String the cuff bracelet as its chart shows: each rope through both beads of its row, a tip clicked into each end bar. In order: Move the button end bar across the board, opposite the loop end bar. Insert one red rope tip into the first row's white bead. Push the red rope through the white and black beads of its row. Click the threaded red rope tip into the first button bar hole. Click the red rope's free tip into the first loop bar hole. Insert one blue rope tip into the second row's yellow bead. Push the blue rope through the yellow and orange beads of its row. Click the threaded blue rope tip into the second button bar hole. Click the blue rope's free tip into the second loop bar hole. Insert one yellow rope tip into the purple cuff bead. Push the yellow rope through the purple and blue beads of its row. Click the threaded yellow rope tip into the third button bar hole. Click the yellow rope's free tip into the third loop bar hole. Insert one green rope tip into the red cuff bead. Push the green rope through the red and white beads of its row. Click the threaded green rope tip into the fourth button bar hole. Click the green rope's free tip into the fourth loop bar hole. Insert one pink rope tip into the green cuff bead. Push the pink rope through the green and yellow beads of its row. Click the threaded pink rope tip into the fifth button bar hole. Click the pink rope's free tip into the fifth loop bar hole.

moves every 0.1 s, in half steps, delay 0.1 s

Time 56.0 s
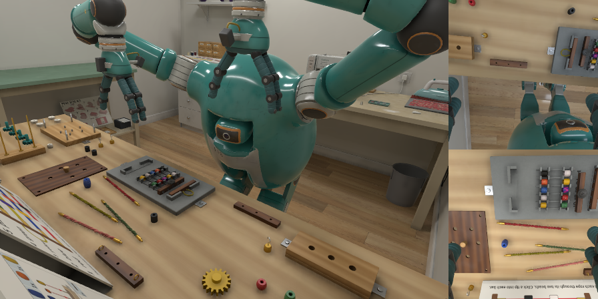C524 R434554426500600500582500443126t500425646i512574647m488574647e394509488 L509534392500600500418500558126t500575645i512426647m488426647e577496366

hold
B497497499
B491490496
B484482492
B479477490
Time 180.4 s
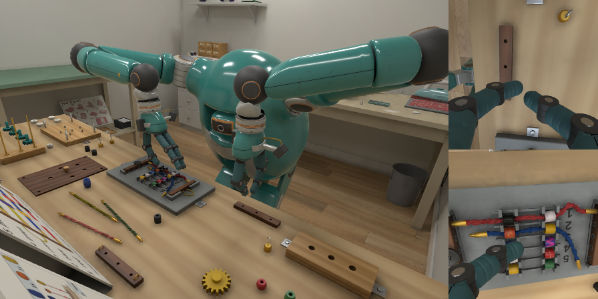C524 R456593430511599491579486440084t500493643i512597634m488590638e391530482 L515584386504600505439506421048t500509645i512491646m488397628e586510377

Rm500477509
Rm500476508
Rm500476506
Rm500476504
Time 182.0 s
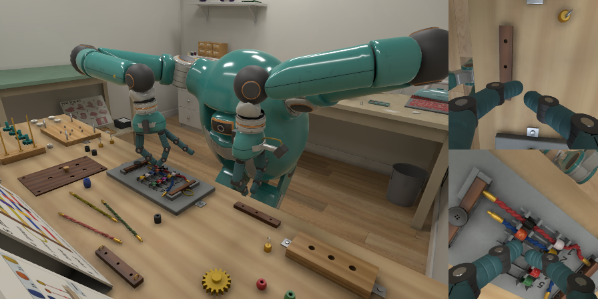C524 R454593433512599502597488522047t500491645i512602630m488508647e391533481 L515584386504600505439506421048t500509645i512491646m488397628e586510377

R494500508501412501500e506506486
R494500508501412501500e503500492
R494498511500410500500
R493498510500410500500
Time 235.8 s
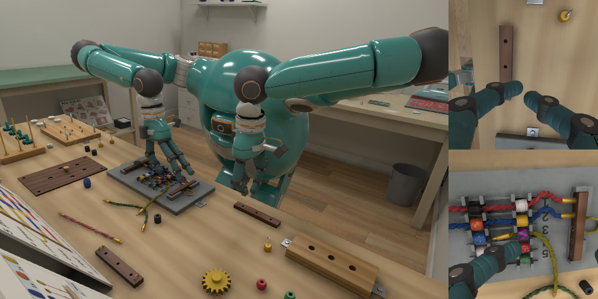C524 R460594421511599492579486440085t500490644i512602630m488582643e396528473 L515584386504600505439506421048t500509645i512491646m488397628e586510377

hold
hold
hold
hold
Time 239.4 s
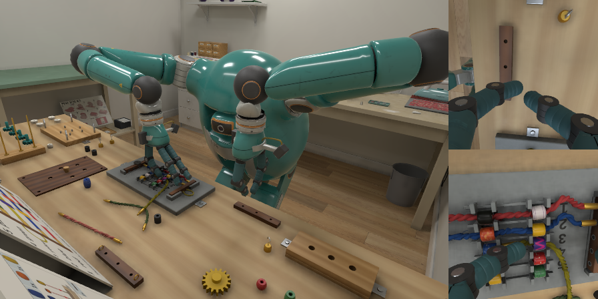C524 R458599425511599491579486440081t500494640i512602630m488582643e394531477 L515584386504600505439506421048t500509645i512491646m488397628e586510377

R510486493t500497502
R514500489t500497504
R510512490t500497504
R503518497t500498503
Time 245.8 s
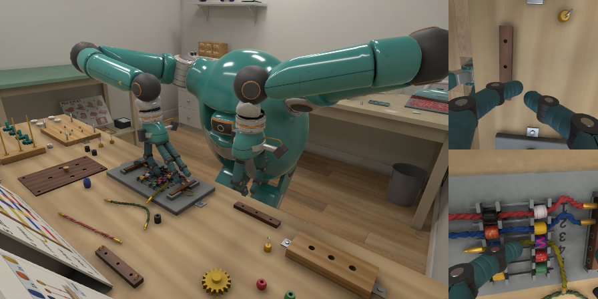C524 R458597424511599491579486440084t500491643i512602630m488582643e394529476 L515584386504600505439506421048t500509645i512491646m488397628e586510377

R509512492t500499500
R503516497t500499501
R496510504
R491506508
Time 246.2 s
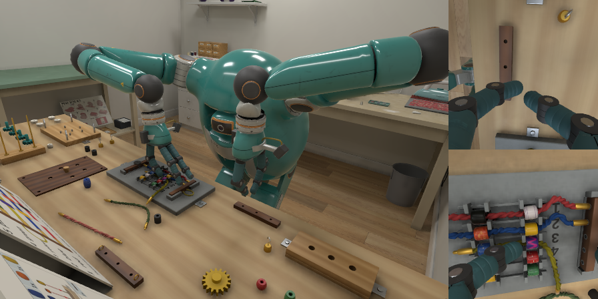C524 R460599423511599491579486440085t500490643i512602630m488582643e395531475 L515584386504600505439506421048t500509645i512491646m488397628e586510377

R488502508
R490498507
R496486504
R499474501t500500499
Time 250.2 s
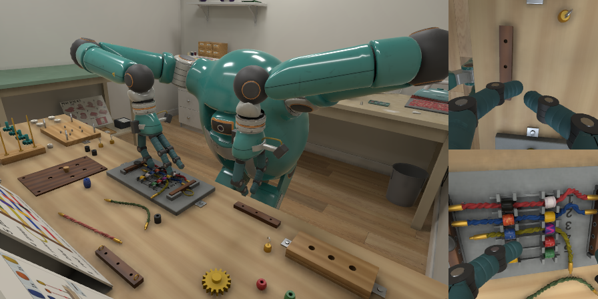C524 R453593426511599492579486440085t500490644i512602630m488582643e392527482 L515584386504600505439506421048t500509645i512491646m488397628e586510377

hold
Rt500503500i500499501m500505497
Ri500491507m500517489
Ri500484512m500520486
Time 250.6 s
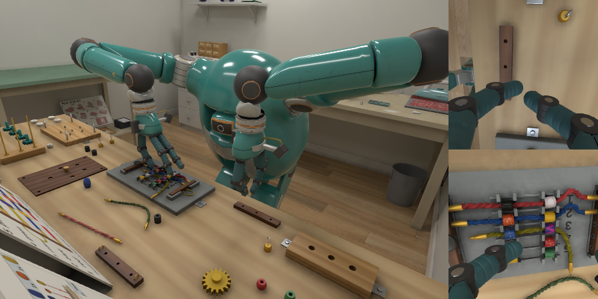C524 R453593426511599492579486440084t500492644i512601630m488585642e392527482 L515584386504600505439506421048t500509645i512491646m488397628e586510377

Ri500486510
Ri500478513
Ri500477511m500503497
Ri500477510
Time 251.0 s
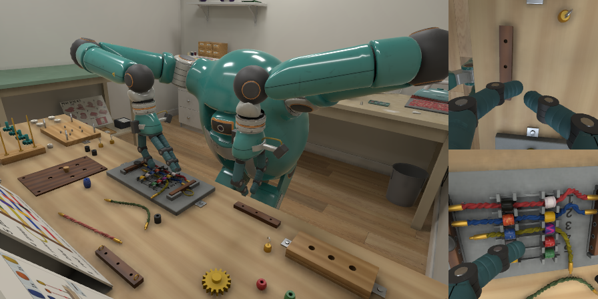C524 R453593426511599492579486440081t500493644i512581645m488602629e392527482 L515584386504600505439506421048t500509645i512491646m488397628e586510377

Ri500476507
Ri500475506
Ri500475504
Rt500499500i500475501
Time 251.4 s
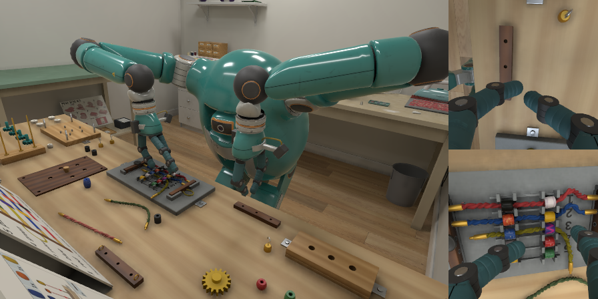C524 R453593426511599492579486440067t500493644i512551655m488603628e392527482 L515584386504600505439506421048t500509645i512491646m488397628e586510377

Rt500498501i500478500
R500500500500506500500i500482498
R496500507500536500500i500486497
R491500514503570500500i500490497e498482513
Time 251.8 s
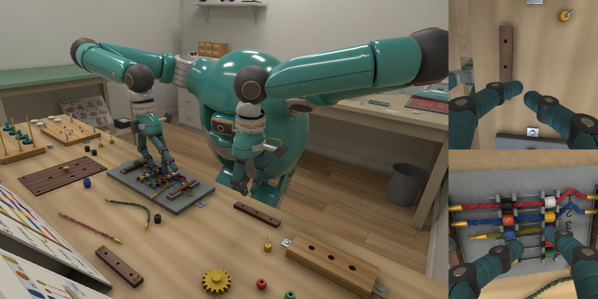C524 R453593426511599491576486436055t500492645i512525655m488603628e392527482 L515584386504600505439506421048t500509645i512491646m488397628e586510377

R490500518503586500500i500491496
R490500518501588501500i500492496
R490500518503590500500i500493496
R490500518503590500500i500494496e503486503
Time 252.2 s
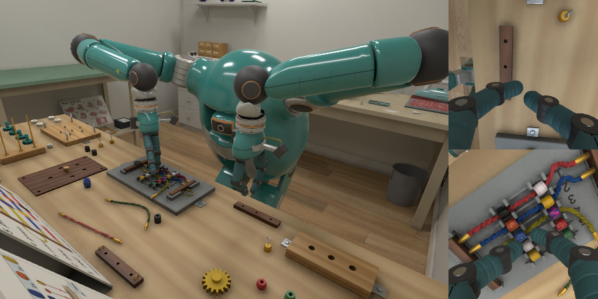C524 R451593430503599488523488403050t500491645i512513650m488603628e392524484 L515584386504600505439506421048t500509645i512491646m488397628e586510377

R490500518503590500500e504482502
R490500518501588501500e504482502
R488500517501588501500
R488498517500590500500
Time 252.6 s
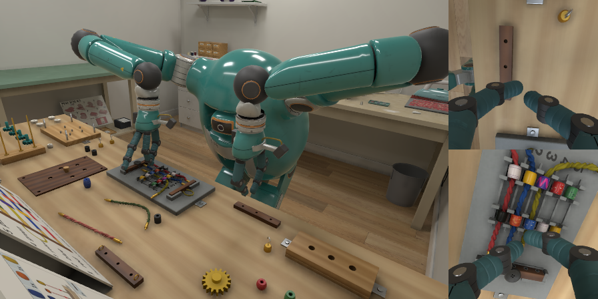C524 R448593434496599490458489410047t500492645i512508646m488603628e392521485 L515584386504600505439507421048t500509645i512491646m488397628e586510377

R490498515500590500500
R490502518501588499500
R491502517500588500500e501490501
R490500515500584500500e503488503
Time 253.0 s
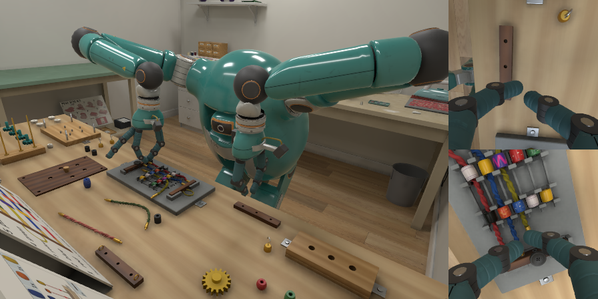C524 R446593438491600496411490456047t500492645i512508646m488603628e393519485 L515584386504600505439506421048t500509645i512491646m488397628e586510377

R494498508500552500500
hold
R500500500500502500500
hold
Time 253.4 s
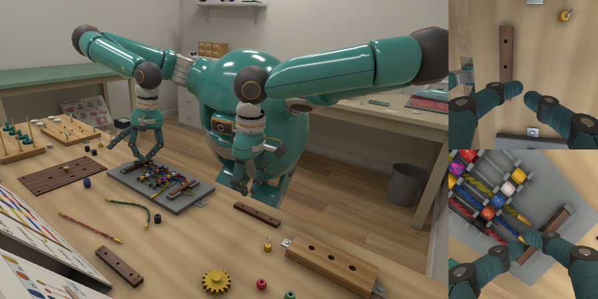C524 R444593440490599499401490486047t500492645i512508646m488603628e393518486 L515584386504600505439506421048t500509645i512491646m488397628e586510377

R500504497
R502520484500492500500
R504538472501486501500
R502536476
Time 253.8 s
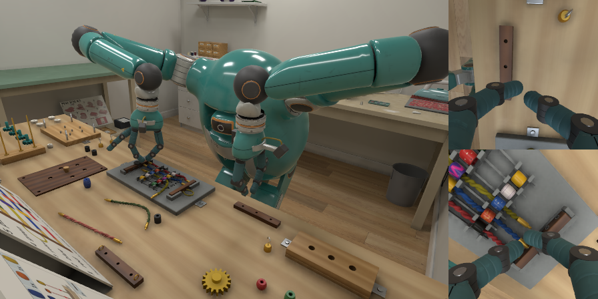C524 R445596437490599498402490482047t500492645i512508646m488603628e393521482 L515584386504600505439506421048t500509645i512491646m488397628e586510377

R502522490499496501500
R500510497
R500504500
R499506499
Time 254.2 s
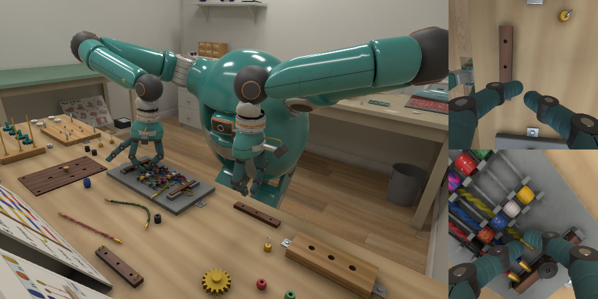C524 R445600435489599498403489479047t500492645i512508646m488603628e394523480 L515584386504600505439506421048t500509645i512491646m488397628e586510377

R499508499t500502499
Rt500503498
Rt500503497
Rt500503497i500499500
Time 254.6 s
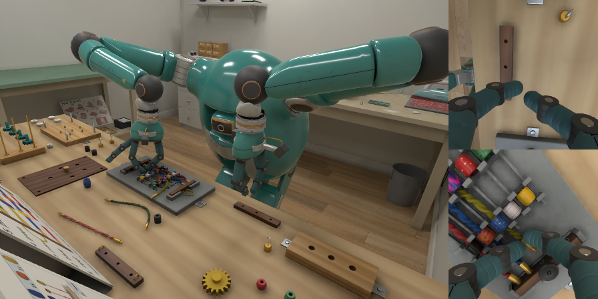C524 R445600435489599497403489479044t500494643i512508646m488603628e394523480 L515584386504600505439506421048t500509645i512491646m488397628e586510377

Ri500500501
Rt500501499i500500502
Rt500501500
Rt500501501i500501503
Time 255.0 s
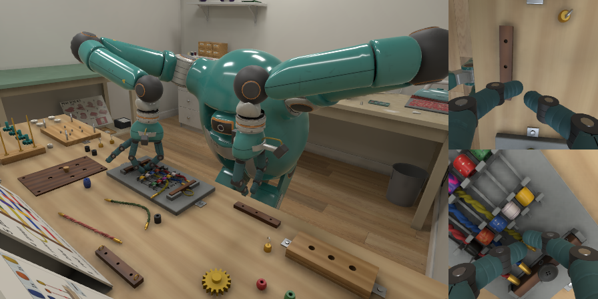C524 R445600435489599497403489479043t500495642i512507646m488603628e394523480 L515584386504600505439506421048t500509645i512491646m488397628e586510377

Rt500502501i500502502
Rt500503500i500503502
Rt500506498i500502500
Rt500510493i500496496
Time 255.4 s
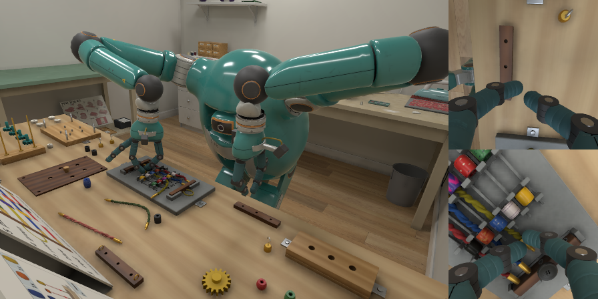C524 R445600435489599497403489479043t500495643i512507647m488603628e394523480 L515584386504600505439506421048t500509645i512491646m488397628e586510377

Rt500510493
Rt500509493i500493495
Rt500509493i500489493
Rt500509492i500484491
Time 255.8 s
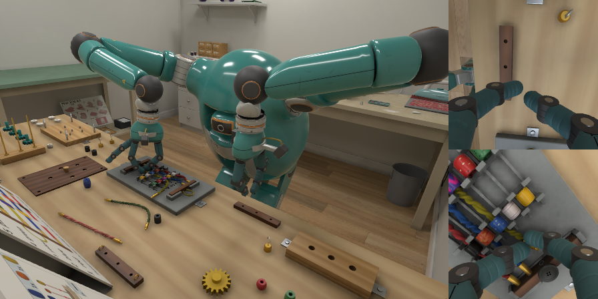C524 R445601435489599497403489479041t500498641i512509645m488603628e394523480 L515584386504600505439506421048t500509645i512491646m488397628e586510377

Ri500480489
Rt500511492i500482491
Rt500513491i500483492
hold
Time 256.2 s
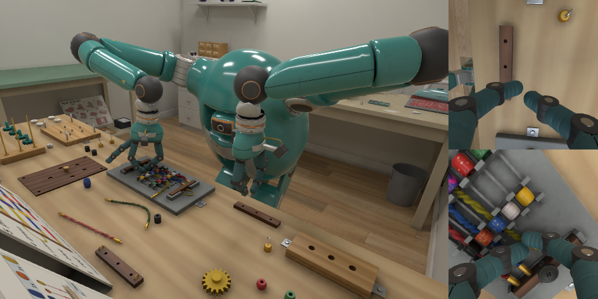C524 R445601435489599498403489479041t500497640i512506643m488603628e394524480 L515584386504600505439506421048t500509645i512491646m488397628e586510377

hold
hold
hold
hold
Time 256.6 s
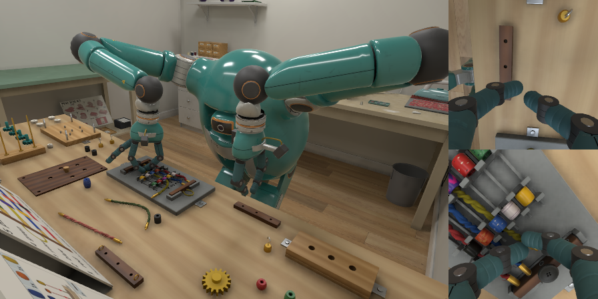C524 R445601435489599498403489479041t500497641i512506643m488603628e394523480 L515584386504600505439506421048t500509645i512491646m488397628e586510377

hold
Rt500501501i500496500
Rt500518488i500484490
Rt500518488
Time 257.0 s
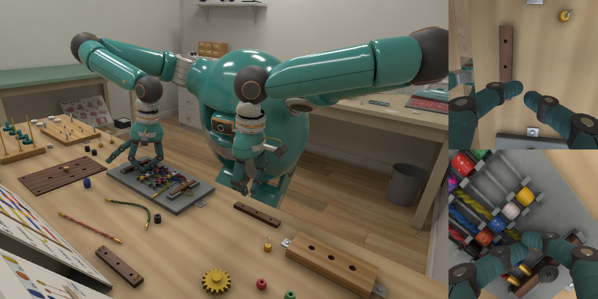C524 R445601435489599498403489479041t500496641i512506644m488603628e394523480 L515584386504600505439506421048t500509645i512491646m488397628e586510377

Rt500517488
Rt500515489i500482490
Rt500515490
hold
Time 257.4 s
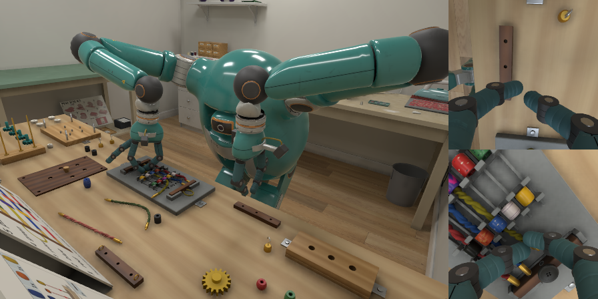C524 R445601435489599498403489479040t500498641i512508643m488603628e394523480 L515584386504600505439506421048t500509645i512491646m488397628e586510377

hold
hold
hold
hold
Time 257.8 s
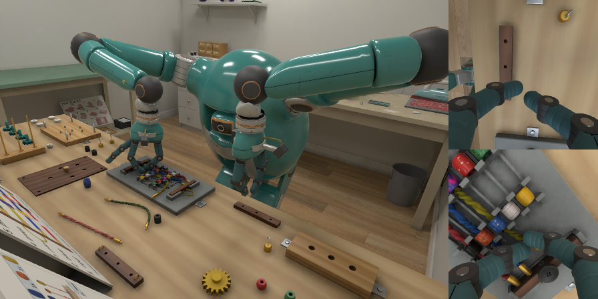C524 R445601435489599498403489479040t500498641i512508643m488603628e394523480 L515584386504600505439506421048t500509645i512491646m488397628e586510377

R500498503500508500500
R500496506500516500500
R500496508500520500500
R501496507500520500500
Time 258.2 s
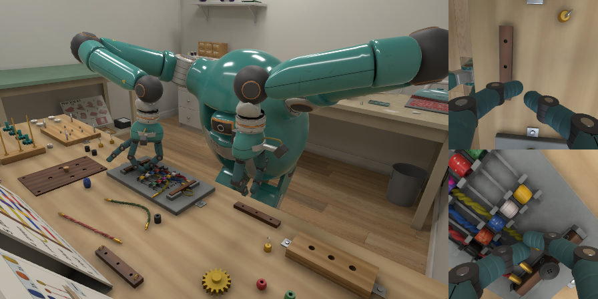C524 R445600436489599499401489487040t500498641i512508643m488603628e394523481 L515584386504600505439506421048t500509645i512491646m488397628e586510377

R500498503
hold
hold
hold
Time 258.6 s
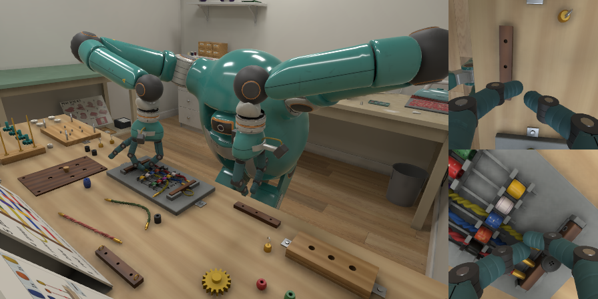C524 R445600436489599499401489494040t500498641i512508643m488603628e394523481 L515584386504600505439506421048t500509645i512491646m488397628e586510377

R497500506499502496500
R494500508497504494500
R493500507497504497500
R496500504
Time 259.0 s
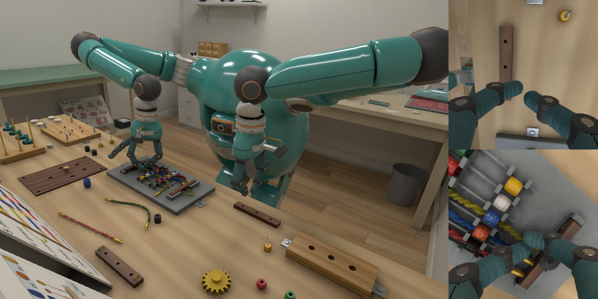C524 R444600437492600498400491496040t500498641i512508643m488603628e392523484 L515584386504600505439506421048t500509645i512491646m488397628e586510377

R497500503
R494500503
R494500503
R494500503
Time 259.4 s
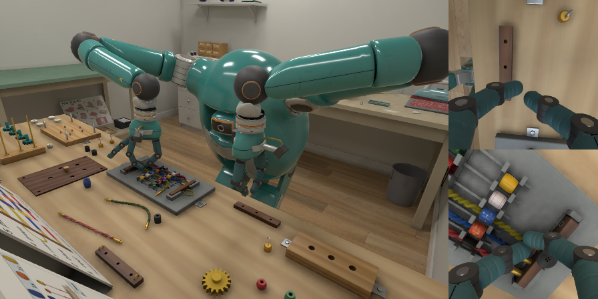C524 R443600438492600498400492496040t500498641i512508643m488603628e392523485 L515584386504600505439506421048t500509645i512491646m488397628e586510377

R491500503
R491500503
R491500505
R491502505
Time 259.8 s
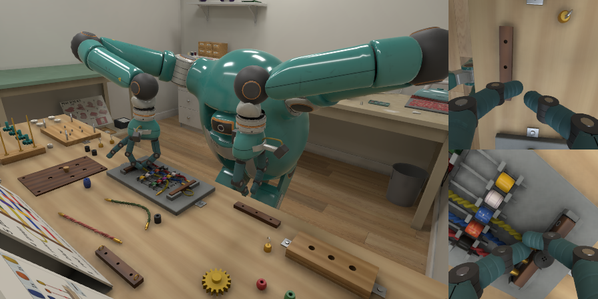C524 R443600438492600498400492496040t500498641i512507643m488603628e391523486 L515584386504600505439506421048t500509645i512491646m488397628e586510377

R490502507e498494507
R490500507
R490500507
R491502508
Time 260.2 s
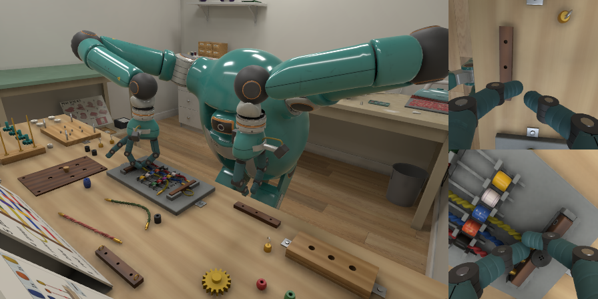C524 R442600438492600498400492496040t500498641i512507643m488603628e391523487 L515584386504600505439506421048t500509645i512491646m488397628e586509377

hold
R493502507
hold
hold
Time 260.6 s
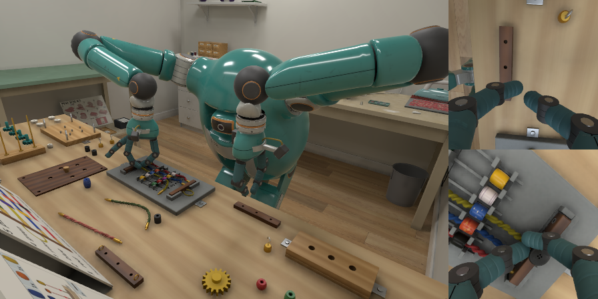C524 R442600439492600497400492496040t500498641i512507643m488603628e391523487 L515584386504600505439506421048t500509645i512491646m488397628e586509377

hold
R497500503
R503500500
hold
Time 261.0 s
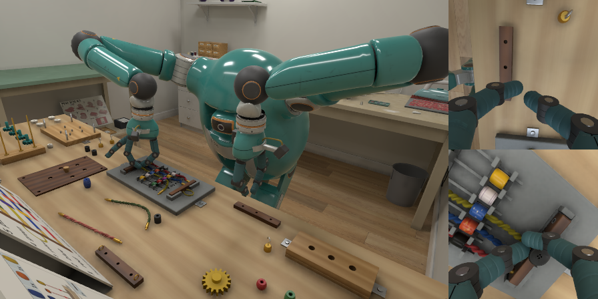C524 R442600439492600498400491496040t500498641i512507643m488603628e391523486 L515584386504600505439506421048t500509645i512491646m488397628e586509377

hold
hold
hold
hold
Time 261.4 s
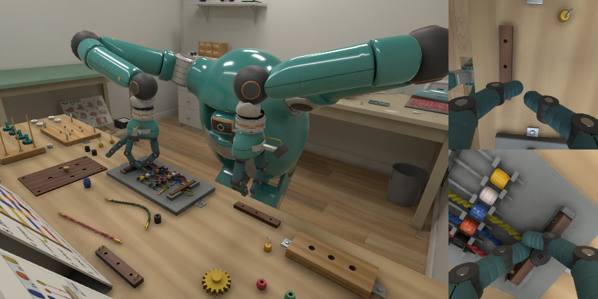C524 R442600439491600498400491496040t500498641i512507643m488603628e391523486 L515584386504600505439506421048t500509645i512491646m488397628e586509377

Rt500488506i500506502
Rt500481508i500509503
Rt500477509i500512504
Rt500482505i500512504
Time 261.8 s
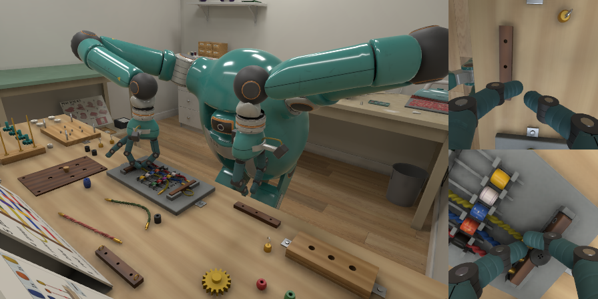C524 R442600438491600498400491496050t500489646i512510644m488603628e391522486 L515584386504600505439506421048t500509645i512491646m488397628e586509377

Rt500491502i500509504
Rt500501498i500506503
Rt500508495i500503502
Rt500512495i500500501
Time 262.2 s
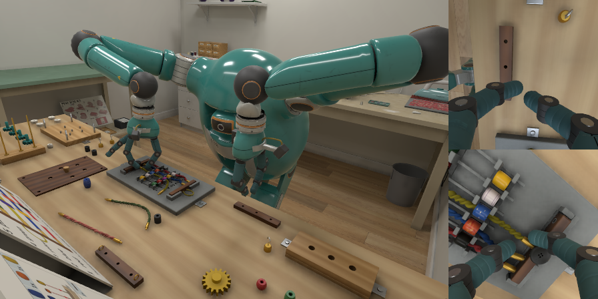C524 R442599438491600498400491496057t500484646i512513646m488603628e391522486 L515584386504600505439506421048t500509645i512491646m488397628e586509377

Rt500507498i500497499
Rt500502501i500496498
Rt500499502i500496497
Rt500495504i500497497
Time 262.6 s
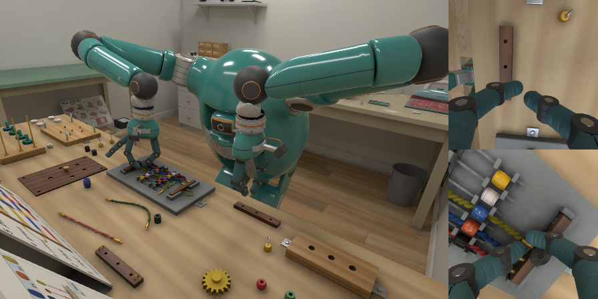C524 R442600438491600498400491496046t500493644i512510645m488603628e391523486 L515584386504600505439506421048t500509645i512491646m488397628e586509377

Rt500495504
Rt500494504i500501500
Rt500494503i500503502
Rt500494501i500506503
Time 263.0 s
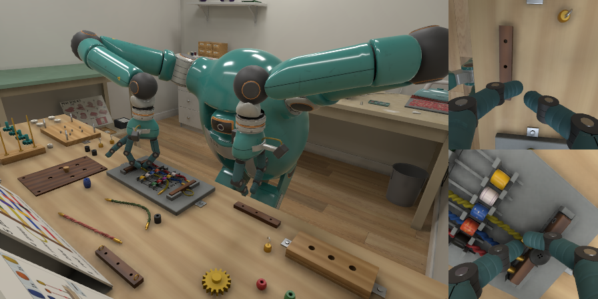C524 R442600439491600498400491496047t500491646i512508643m488603628e391522486 L515584386504600505439506421048t500509645i512491646m488397628e586509377

R503504500t500494500i500507504
R506502497t500495499i500507504
R507498496t500497498
R506494495t500501498i500503501
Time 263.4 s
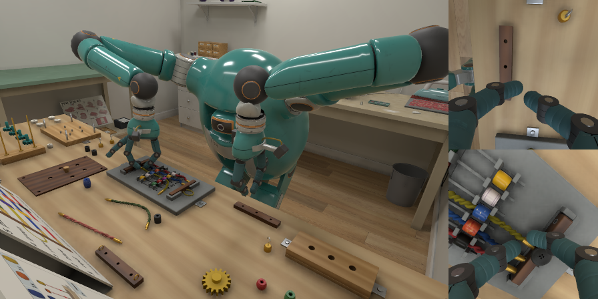C524 R443600438491600498400491496054t500487645i512513647m488603628e392522485 L515584386504600505439506421048t500509645i512491646m488397628e586509377

R506486495t500503500i500498499
R504478496t500503501i500495498
R501468499i500495499
R500462500
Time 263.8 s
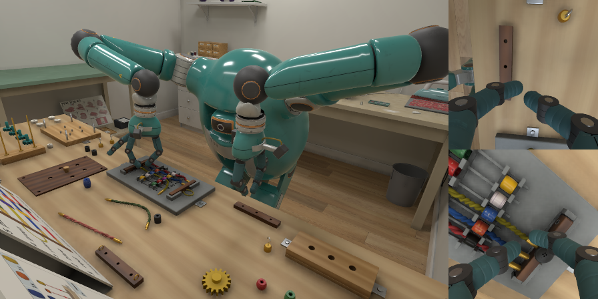C524 R444596437491600498400491496051t500490645i512512646m488603628e392520485 L515584386504600505439506421048t500509645i512491646m488397628e586509377

R500474500
R500492500
hold
hold
